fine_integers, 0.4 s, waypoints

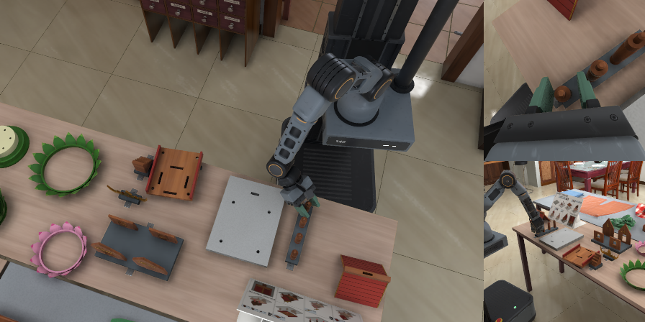R 433 -150 766, 50 58 -64, 76 -65 0, 42. Base. Camera 920 -325 2065, -44 -4 -90, -9 100 0
43258,-14974,76628,-23326,-10690,-10870,4172,0,0,0

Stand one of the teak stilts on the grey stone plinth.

43248,-14966,76623,-23301,-10719,-10854,0,0,0,0
